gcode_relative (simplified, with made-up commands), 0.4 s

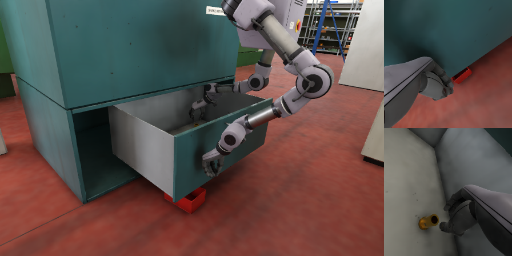R 476 -230 268, 16 -11 -98, 74 67 4, 29, tips 15 25 125, 22 69 126, 5 69 125, -13 69 122, -33 69 109. L 44 256 278, -17 2 -99, -98 14 17, 0, tips 15 -43 124, 21 -53 125, 5 -50 125, -11 -51 122, -29 -52 109. Base. Camera -327 1006 858, 51 -75 -41, -81 -58 5

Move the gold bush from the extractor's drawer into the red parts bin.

T1 G91 G1 X-26.5 Y-0.8 Z4.5 A5.4 B6.4 C-7.5 S35.7
T1 M100 (thumb) -0.1 -3.8 0.0
T1 M100 (index) 0.1 1.5 0.0
T1 M100 (middle) 0.0 2.9 0.0
T1 M100 (ring) -0.3 3.0 0.0
T1 M100 (little) -0.5 3.3 0.0
